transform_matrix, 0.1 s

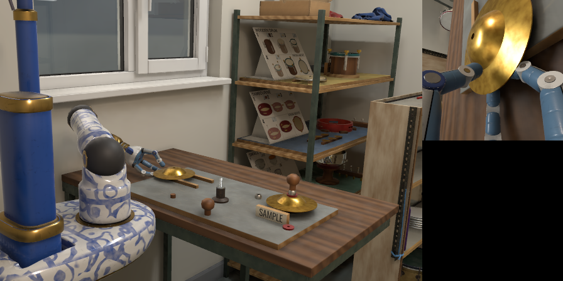R 530 277 893, 39 -84 -38, -16 34 -93, 29, tips 0 -22 147, 19 11 147, -19 12 147. Base. Camera -712 -1019 1433, 75 62 -23, 65 -76 3
matrix: -0.908 -0.160 0.386 0.530 -0.418 0.342 -0.841 0.277 0.003 -0.926 -0.378 0.893; gripper: 0.029; thumb: 0.000 -0.022 0.147; index: 0.019 0.011 0.147; middle: -0.019 0.012 0.147
base: 0.000 0.000 0.000

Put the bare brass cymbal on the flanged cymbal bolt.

matrix: -0.908 -0.160 0.387 0.532 -0.418 0.342 -0.841 0.272 0.002 -0.926 -0.378 0.900; gripper: 0.028
